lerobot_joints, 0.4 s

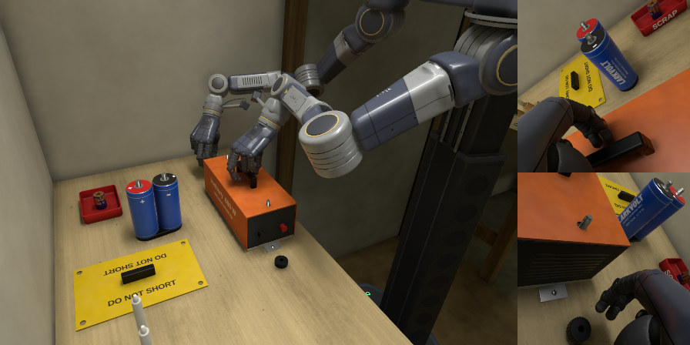R joints 50 46 -60 57 74 -71 -73, 548 -279 56, 1 -1 -100, 46 89 0, 44, tips 15 18 124, 23 76 125, 6 76 125, -10 40 66, -22 39 59. L joints -6 61 -87 80 26 -101 109, 458 -63 129, 0 0 -100, -90 -43 0, 42, tips 15 -18 125, 24 -76 125, 7 -76 125, -10 -40 62, -22 -40 57. Torso joints 687. Base. Camera 566 731 611, -15 -84 -51, -99 16 3
{"right_j1.pos": 49.6, "right_j2.pos": 46.4, "right_j3.pos": -60.2, "right_j4.pos": 56.8, "right_j5.pos": 73.9, "right_j6.pos": -71.3, "right_j7.pos": -72.8, "right_grip.pos": 46, "right_thumb_x.pos": 14.8, "right_thumb_y.pos": 17.6, "right_thumb_z.pos": 124.4, "right_index_x.pos": 23.4, "right_index_y.pos": 76.5, "right_index_z.pos": 125.4, "right_middle_x.pos": 6.0, "right_middle_y.pos": 76.2, "right_middle_z.pos": 125.3, "right_ring_x.pos": -9.7, "right_ring_y.pos": 40.2, "right_ring_z.pos": 65.8, "right_little_x.pos": -21.5, "right_little_y.pos": 39.3, "right_little_z.pos": 59.4, "left_j1.pos": -5.8, "left_j2.pos": 60.7, "left_j3.pos": -87.0, "left_j4.pos": 80.2, "left_j5.pos": 25.8, "left_j6.pos": -100.7, "left_j7.pos": 108.6, "left_grip.pos": 44, "left_thumb_x.pos": 14.9, "left_thumb_y.pos": -18.4, "left_thumb_z.pos": 124.8, "left_index_x.pos": 23.6, "left_index_y.pos": -75.5, "left_index_z.pos": 125.4, "left_middle_x.pos": 6.9, "left_middle_y.pos": -75.6, "left_middle_z.pos": 125.4, "left_ring_x.pos": -9.8, "left_ring_y.pos": -39.6, "left_ring_z.pos": 61.7, "left_little_x.pos": -21.6, "left_little_y.pos": -39.5, "left_little_z.pos": 56.6, "t1.pos": 686.7, "forward.pos": 0.0, "left.pos": 0.0, "turn_left.pos": 0.0}

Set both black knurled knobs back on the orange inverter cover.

{"right_j1.pos": 49.6, "right_j2.pos": 46.3, "right_j3.pos": -60.2, "right_j4.pos": 56.9, "right_j5.pos": 73.9, "right_j6.pos": -71.3, "right_j7.pos": -72.8, "right_grip.pos": 46, "right_thumb_x.pos": 14.9, "right_thumb_y.pos": 17.4, "right_thumb_z.pos": 124.5, "right_index_x.pos": 23.4, "right_index_y.pos": 76.5, "right_index_z.pos": 125.4, "right_middle_x.pos": 6.0, "right_middle_y.pos": 76.3, "right_middle_z.pos": 125.3, "right_ring_x.pos": -9.8, "right_ring_y.pos": 40.1, "right_ring_z.pos": 65.4, "right_little_x.pos": -21.2, "right_little_y.pos": 39.3, "right_little_z.pos": 58.9, "left_j1.pos": -5.8, "left_j2.pos": 60.9, "left_j3.pos": -86.8, "left_j4.pos": 80.4, "left_j5.pos": 26.0, "left_j6.pos": -101.1, "left_j7.pos": 108.5, "left_grip.pos": 47, "left_thumb_x.pos": 14.9, "left_thumb_y.pos": -17.1, "left_thumb_z.pos": 124.8, "left_index_x.pos": 23.5, "left_index_y.pos": -76.9, "left_index_z.pos": 125.1, "left_middle_x.pos": 6.9, "left_middle_y.pos": -76.8, "left_middle_z.pos": 125.4, "left_ring_x.pos": -9.8, "left_ring_y.pos": -40.2, "left_ring_z.pos": 65.4, "left_little_x.pos": -21.6, "left_little_y.pos": -38.7, "left_little_z.pos": 58.7, "t1.pos": 686.8, "forward.pos": -0.1, "left.pos": 0.0, "turn_left.pos": 0.0}
